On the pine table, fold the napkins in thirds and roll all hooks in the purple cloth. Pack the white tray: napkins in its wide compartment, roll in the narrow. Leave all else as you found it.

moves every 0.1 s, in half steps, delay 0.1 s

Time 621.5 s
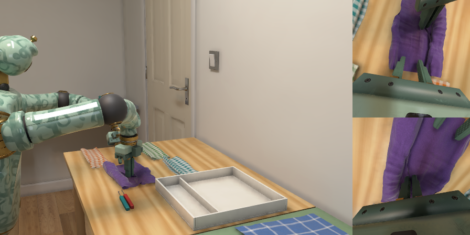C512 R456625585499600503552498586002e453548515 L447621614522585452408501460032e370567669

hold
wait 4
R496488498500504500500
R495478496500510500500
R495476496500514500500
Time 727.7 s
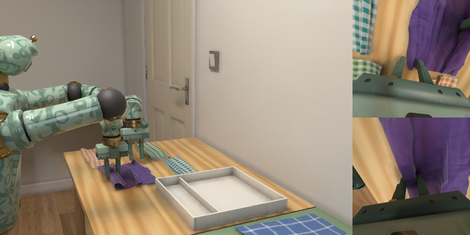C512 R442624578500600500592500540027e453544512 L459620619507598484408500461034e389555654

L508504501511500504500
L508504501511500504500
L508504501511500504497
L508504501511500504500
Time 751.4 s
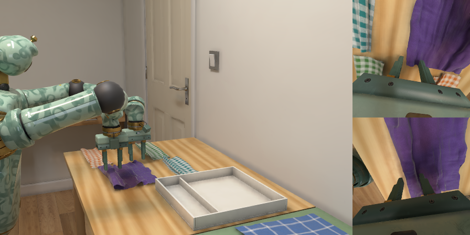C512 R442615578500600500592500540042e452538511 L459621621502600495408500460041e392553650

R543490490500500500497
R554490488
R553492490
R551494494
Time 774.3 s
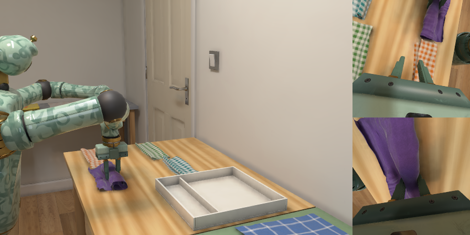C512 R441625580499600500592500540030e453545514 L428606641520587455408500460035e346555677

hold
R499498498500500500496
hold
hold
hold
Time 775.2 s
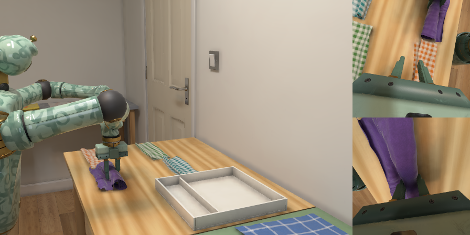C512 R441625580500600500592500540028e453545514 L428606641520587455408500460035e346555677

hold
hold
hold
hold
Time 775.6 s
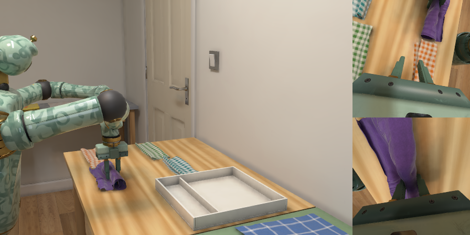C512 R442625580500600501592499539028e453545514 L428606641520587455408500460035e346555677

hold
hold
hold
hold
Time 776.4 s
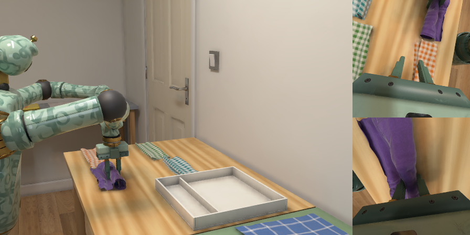C512 R442625580501600501592499539028e453545514 L428606641520587455408500460035e346555677

hold
hold
hold
hold
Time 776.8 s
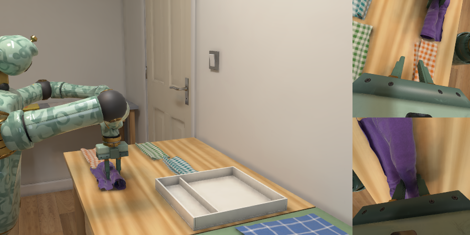C512 R442625580501600501592499539028e453545514 L428606641520587455408500460035e346555677

hold
hold
hold
hold
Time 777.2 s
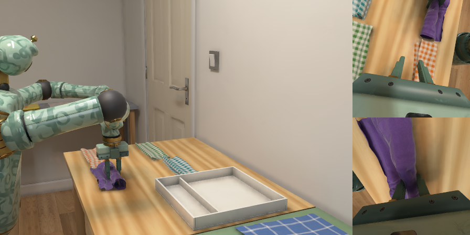C512 R442625580501600501592499539028e453545514 L428606641520587455408500460035e346555677

hold
hold
hold
hold
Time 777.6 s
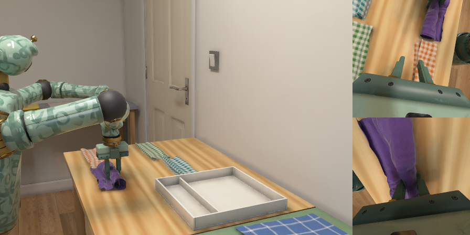C512 R442625580501600501592499539028e453545514 L428606641520587455408500460035e346555677

hold
hold
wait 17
R493494498
R493486498
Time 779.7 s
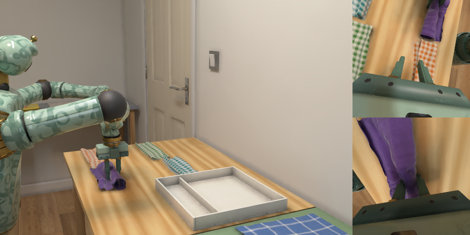C512 R442625580500600501592499539028e453545514 L428606641520587455408500460035e346555677

R496480498
R494480499
R494480499
R496480498
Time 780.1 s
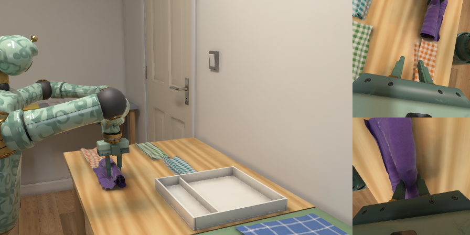C512 R443621581501600501592499539028e452543513 L428606641520587455408500460035e346555677

R499478498500498500500
R501478502500498497500
R506478505502498493500
R512478506504498489500
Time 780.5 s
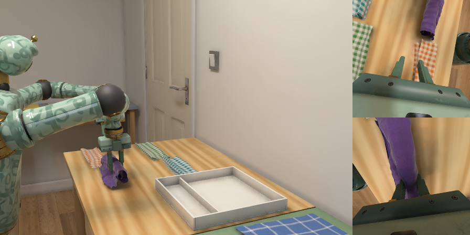C512 R445617582504600502592495539027e452540513 L428606641520587455408500460035e346555677

R522476508508498484500
R530480512508500481496
R533482513508500478500
R531482514510500477500e492476499
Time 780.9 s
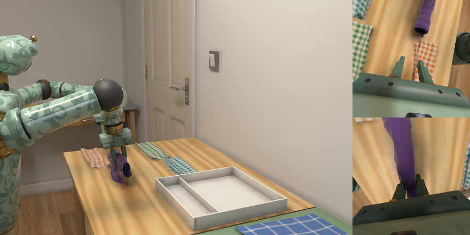C512 R451613584518598508590481539026e451536513 L428606641520587455408500460035e346555677

R531484514510500477500
R531488514508500478500
R528492514510500480500
R528494514510500477500
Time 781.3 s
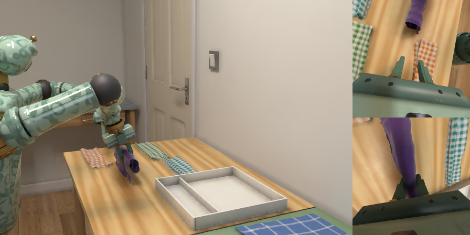C512 R457610587533593514586464537026e449533514 L428606641520587455408500460035e346555677

R531496514512500473500
R534496514512500473500
R535496516512498473500
R534496514512500473500
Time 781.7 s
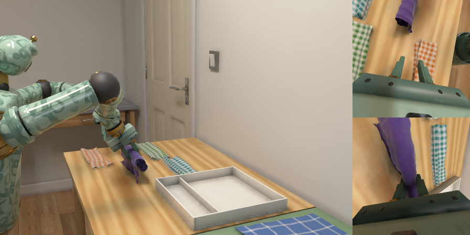C512 R465610591551583522576445533026e448532515 L428606641520587455408500460035e346555677

R530498512512500476500
R524498512511500479500
R516498508508500484500
R511498504504500489500
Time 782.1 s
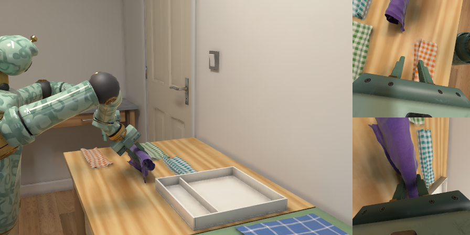C512 R470610593563573528567431529026e447533518 L428606641520587455408500460035e346555677

hold
hold
hold
hold
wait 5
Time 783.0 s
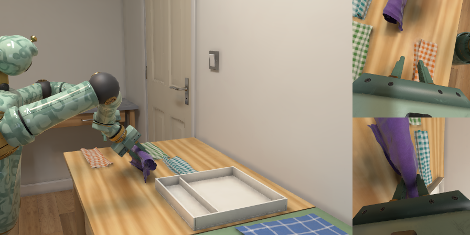C512 R471610593565571528565430528026e447533518 L428606641520587455408500460035e346555677

hold
hold
hold
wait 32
R515500503
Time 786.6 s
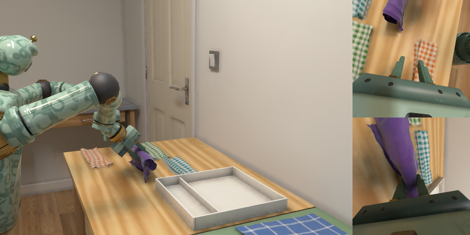C512 R471610593565571528565430528026e447533518 L428606641520587455408500460035e346555677

R529502505
R530504502
R518504501
R508504497
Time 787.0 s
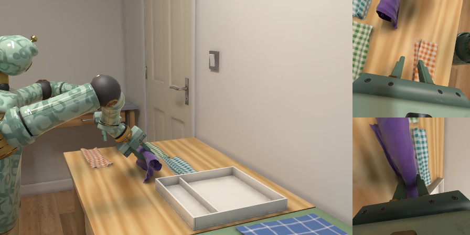C512 R477611594565571528565430528026e448535517 L428606641520587455408500460035e346555677

R497506492
R490508490
R487508490
R484506489
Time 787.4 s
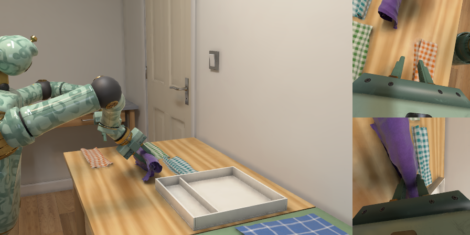C512 R475612592565571528565430528026e449536517 L428606641520587455408500460035e346555677

R483506488
R482504486
R479504486
R480504488
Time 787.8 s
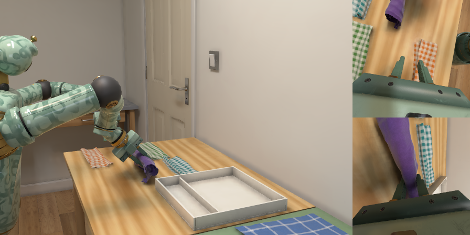C512 R472614590565571528565429528026e449535516 L428606641520587455408500460035e346555677

R479506489
R476508488
R476508488498500501500
R475510487498500504500
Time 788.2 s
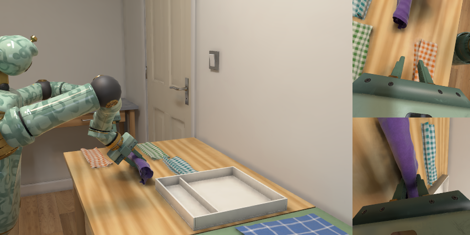C512 R467616588565571528565430528026e449535517 L428606641520587455408500460035e346555677

R474510490498500504500
R478508492498500504500e496496505
R485506494
R492502496
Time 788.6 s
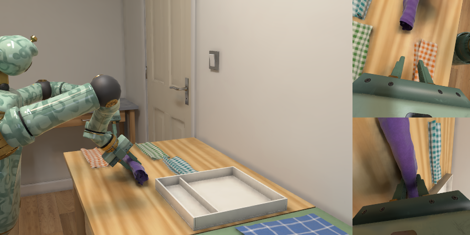C512 R463618586563573527567432529026e448534517 L428606641520587455408500460035e346555677

hold
hold
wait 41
R491504495497500510500
R481510492493500518500
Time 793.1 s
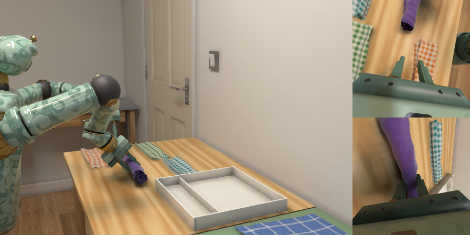C512 R462618586562574527567432529026e449535517 L428606641520587455408500460035e346555677

R481512492492500522500
R485510494490500523500
R488508494488500524500
R491504495488500524500
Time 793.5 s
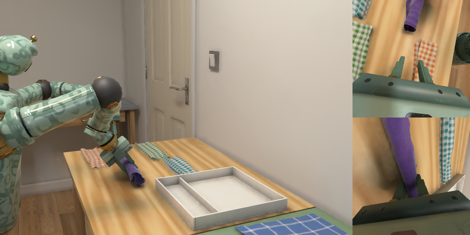C512 R459621584549584522577446533026e450536514 L428606641520587455408500460035e346555677

R492504496491500525500
R493504498491500525500
R495504496488500524500
R496502498488500524500
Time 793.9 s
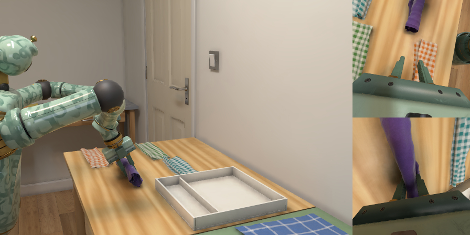C512 R458622584533593515586463537026e451539513 L428606641520587455408500460035e346555677

R497502500488500524500
R499502498488500524500
R499502498490500523500
R499502498490500523500
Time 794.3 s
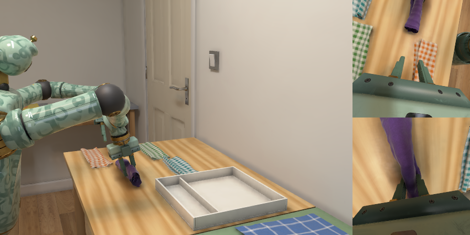C512 R457622584516598507590482539026e452542513 L428606641520587455408500460035e346555677

R498502497490500523500
R499502498489500521500
R499502498493500513500
hold
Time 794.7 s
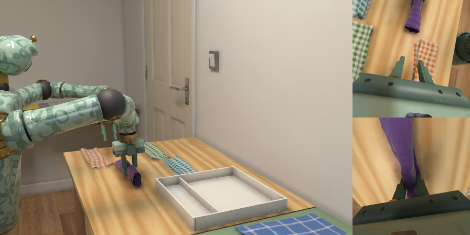C512 R457623584500600501592499540026e452545516 L428606641520587455408500460035e346555677

R499500498500500500500
hold
hold
hold
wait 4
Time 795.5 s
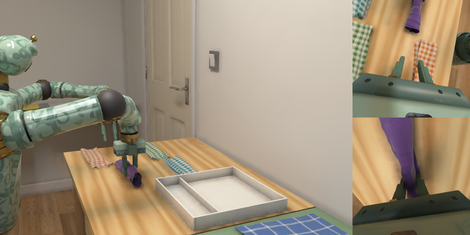C512 R457623583500600501592500540026e452545515 L428606641520587455408500460035e346555677

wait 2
R499502498
R500504500
R499506498
R499508498
R500498500
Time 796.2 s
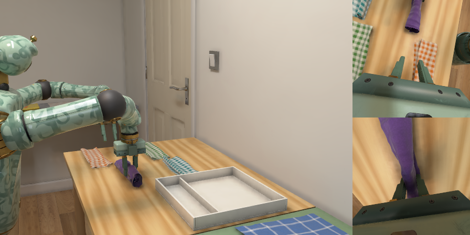C512 R457623583500600501592500540026e452545515 L428606641520587455408500460035e346555677

hold
hold
hold
R499498498
hold
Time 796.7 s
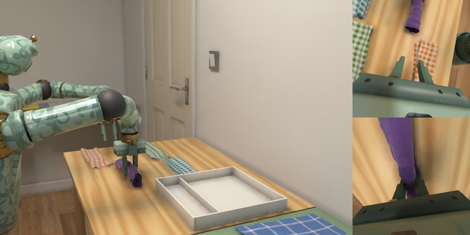C512 R457623583500600500592500540026e452545516 L428606641520587455408500460035e346555677

hold
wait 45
R499500498500500500510
R499500498500500500507
R499498498
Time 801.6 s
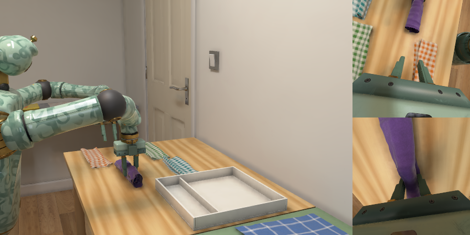C512 R457623583500600501592500540035e452545515 L428606641520587455408500460035e346555677

hold
R499498498500500500509
hold
hold
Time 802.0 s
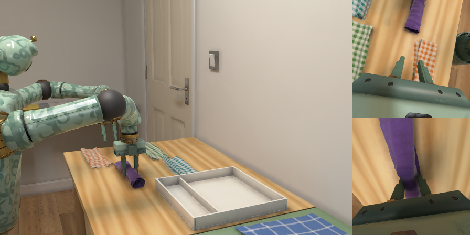C512 R457623583500600500592500540033e452545515 L428606641520587455408500460035e346555677

hold
hold
hold
hold
hold
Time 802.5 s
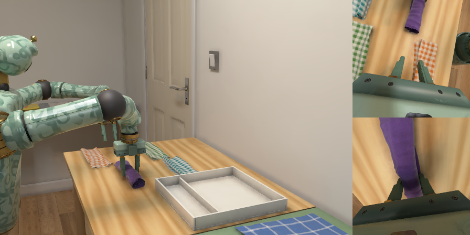C512 R457623583500600500592500540042e452545515 L428606641520587455408500460035e346555677

R498500501500500500504
hold
hold
hold
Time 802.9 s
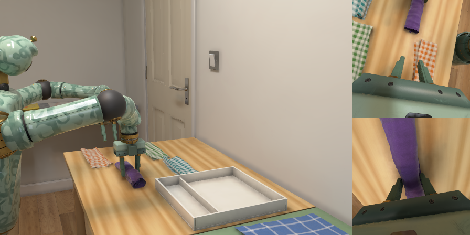C512 R457623583500600500592500540046e452545516 L428606641520587455408500460035e346555677

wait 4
R499496498
R499494498
R500488500
R500482500
R500476500
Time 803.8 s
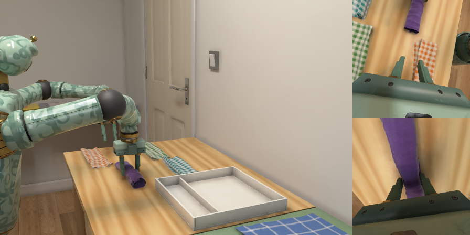C512 R457621583500600500592500540046e452544515 L428606641520587455408500460035e346555677

R499472498
R499470498
R499468498
R500468500
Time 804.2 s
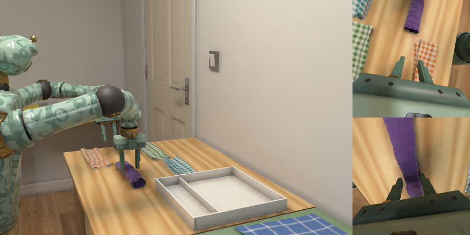C512 R457616583500600501592500540046e451540514 L428606641520587455408500460035e346555677

R500472500
R502474499
R511478491
R524480482
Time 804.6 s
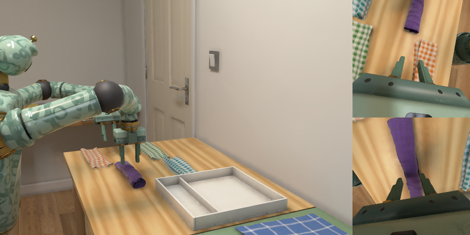C512 R458610583500600501592500540046e451537513 L428606641520587455408500460035e346555677

R538482473
R547482466
R552484462
R549486465
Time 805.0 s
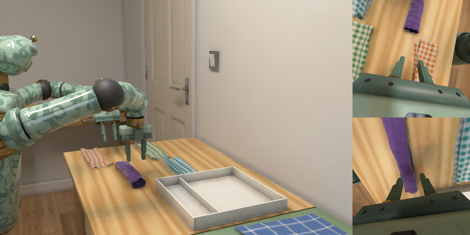C512 R466606577499600501592500540046e452536507 L428606641520587455408500460035e346555677

R538488473499500498500
R524492482
R513496490
hold
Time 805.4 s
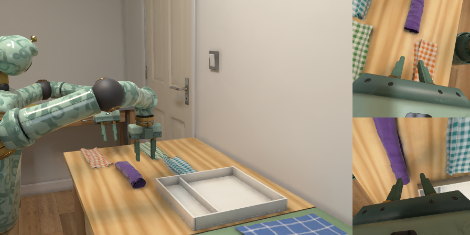C512 R473604572500600500592500540046e453536505 L428606641520587455408500460035e346555677

hold
hold
hold
B502500500
B504500500
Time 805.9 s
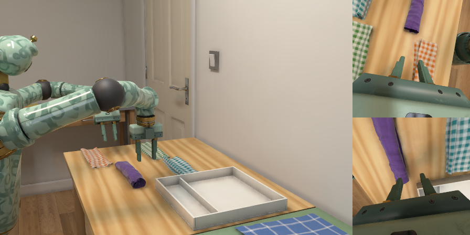C512 R474604572500600500592500540046e453536505 L428606641520587455408500460035e346555677

B506500500
B509499500
B511499500
B513499499
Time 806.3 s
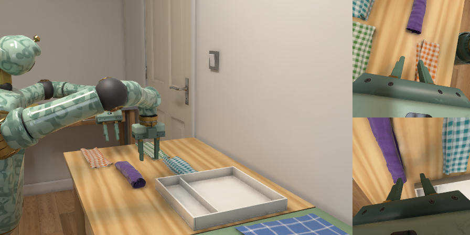C512 R477604573500600500592500540046e456536506 L431606642520587455408500460035e349555678

B515499499
B517499500
B518499500
B519499499
